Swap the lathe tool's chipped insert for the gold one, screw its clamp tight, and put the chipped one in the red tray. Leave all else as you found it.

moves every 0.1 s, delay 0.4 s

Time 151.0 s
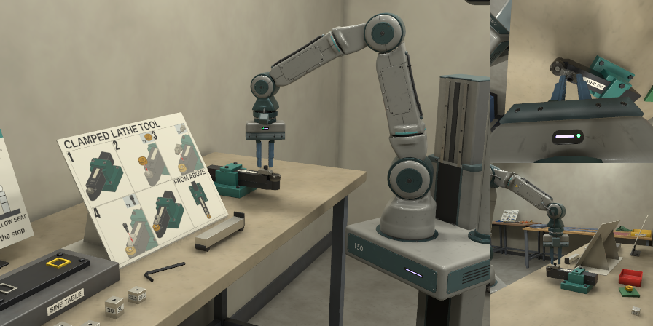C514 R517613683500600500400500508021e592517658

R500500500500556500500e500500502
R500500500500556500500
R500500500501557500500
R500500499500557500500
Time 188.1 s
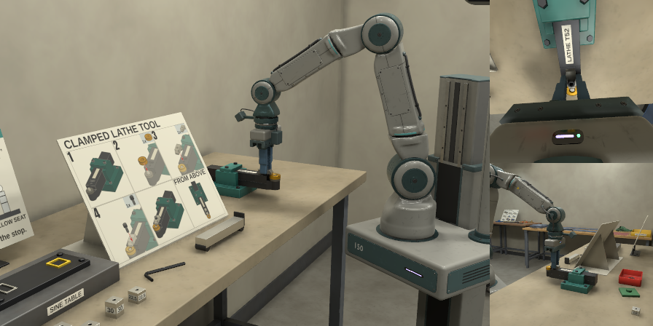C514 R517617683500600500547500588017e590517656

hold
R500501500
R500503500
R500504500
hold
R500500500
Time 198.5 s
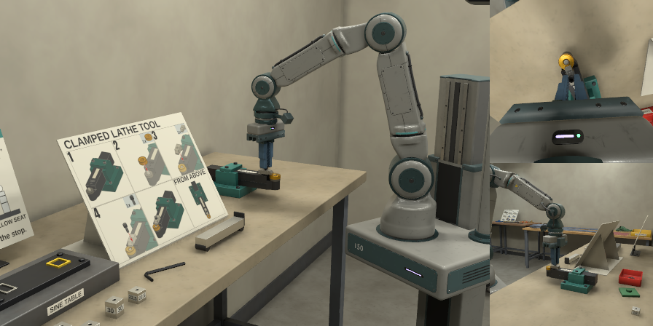C514 R517613683500600500425500434011e592516657

R500501500500559500500
R500501500500559500500
R500501500500559500500
R500501500500560501500
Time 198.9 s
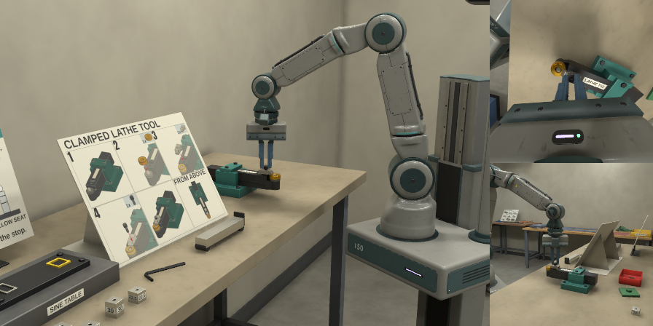C514 R517613683500600500401500511011e592516656

R500501500500560501500
R500501500500560500500
R500501500500559500500
R500501500500559500500e500500502
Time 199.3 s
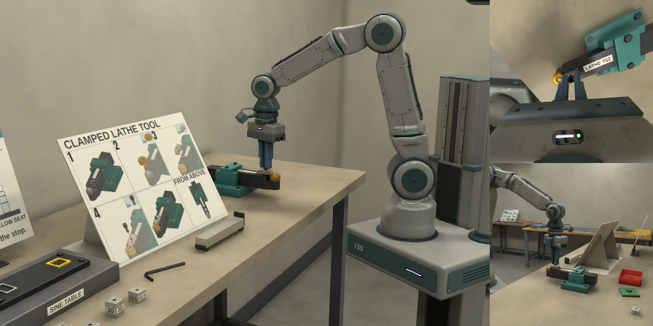C514 R517613683500600500441500581011e592517656

R500500500500559500500
R500500500500559500500
R500500500500559501500
R500500500500560501500
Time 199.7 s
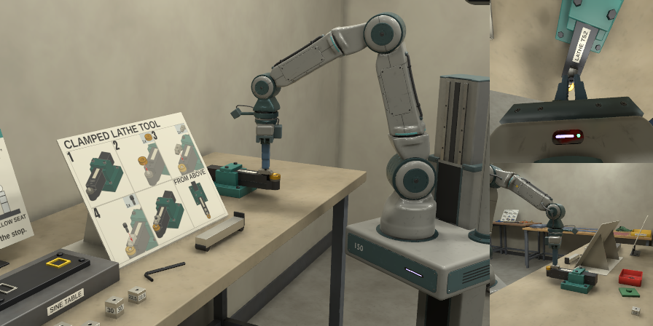C514 R517613682500600500521500598011e592517655

R500500500500560500500
R500500500500559500500
R500500500500559500500
R500500500500560500500
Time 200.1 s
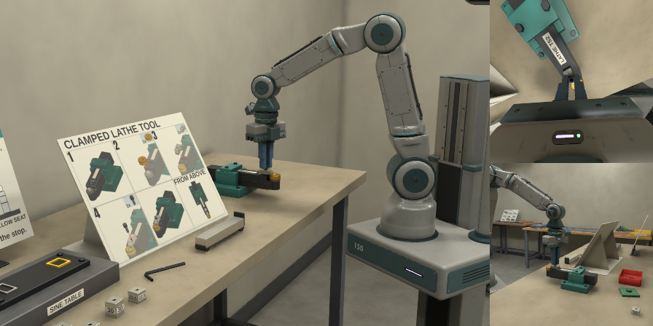C514 R517613682500600500586500551011e592517655

R500500500501560500500
R500500500501559501500
R500500500500558501500
R500500500500553501500
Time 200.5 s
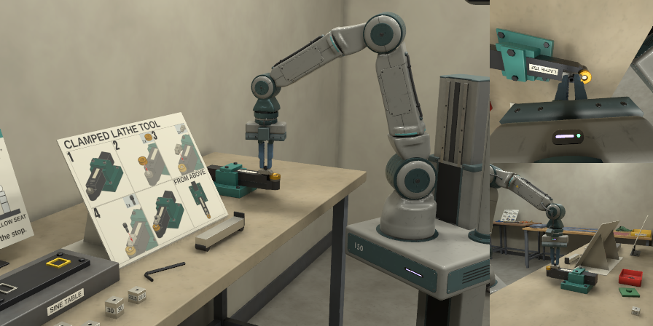C514 R517613682500600500595500470011e591517654

R500500500500535500500
R500500500500514500510
hold
hold
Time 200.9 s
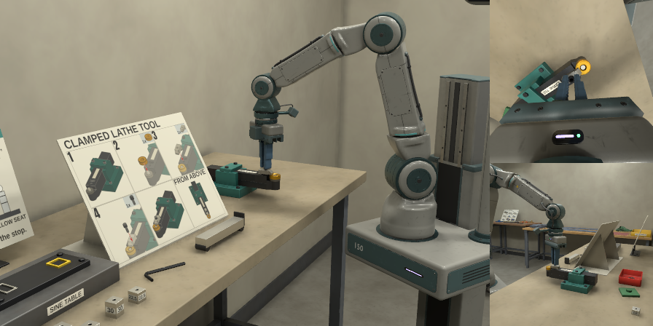C514 R517613683500600500542500409011e591517653

hold
R500500500500496500500
R500500500500477500500
R500499500500456500500
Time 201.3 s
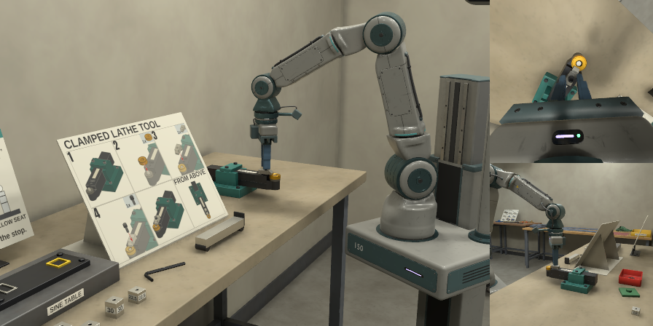C514 R517613682500600500513500401021e591517653

R500499500500444499500
R500499500500441499500
R500500500500441500500
R500499500500441500500
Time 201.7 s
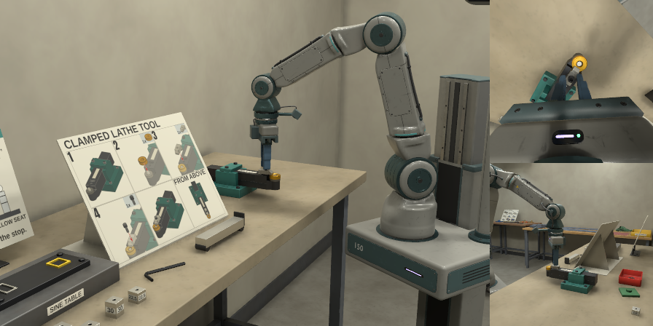C514 R517613682500600500525500403021e591517653

R500499500500441500500
R499499500500441499500
R500500500500441499500
R500500500500441500500
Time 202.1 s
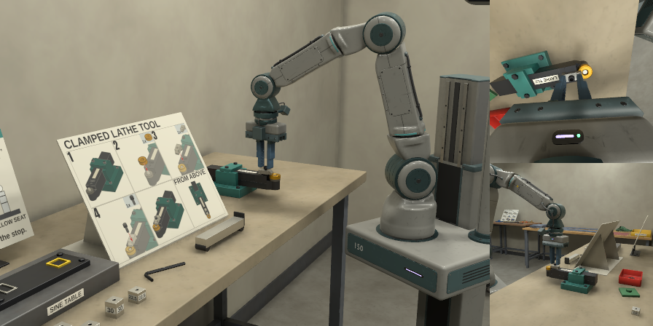C514 R517613682500600500587500451021e591517654

R501500500500440500500
R500499500500440500500
R500500500500441499500
R500500500500441499500
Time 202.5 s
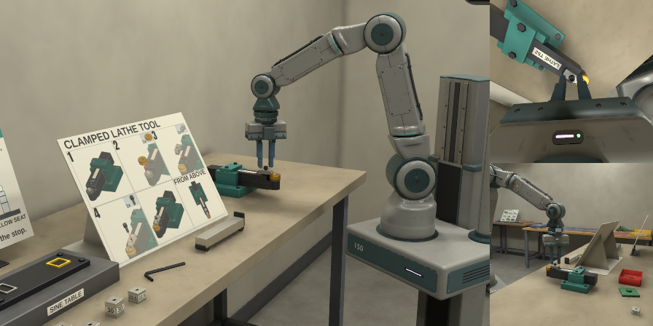C514 R517613682500600500595500531021e592517655

R500500500500441499500
R500500500500441500500
R500500500500441500500
R500500500500441500500
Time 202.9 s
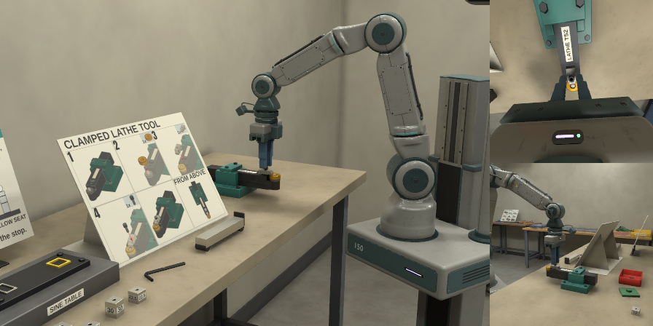C514 R517613682500600500541500591021e592516655

R500500500500441499500
R500501500500441499500
R500501500500441500500
R500501500500441500500
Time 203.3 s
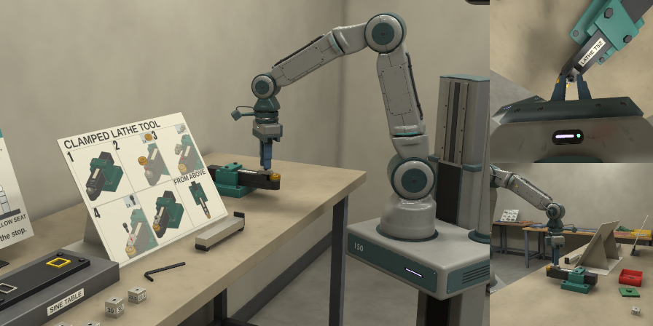C514 R517613683500600500461500592021e592516656

R500500500500441500500
R500501500500441500500
R500501500500441500500
R500501500500444499500
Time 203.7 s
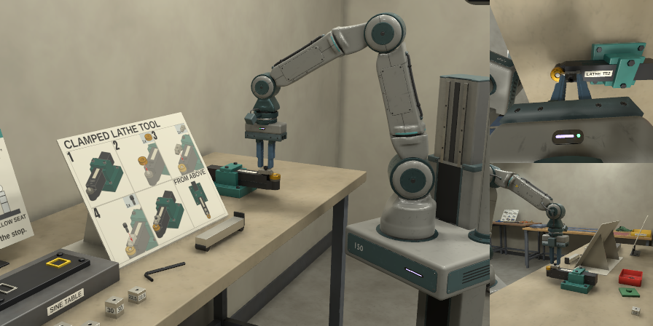C514 R517613683500600500406500533021e592516657

R500500500500463499500
R500500500500485500500
hold
R500500500500500500479
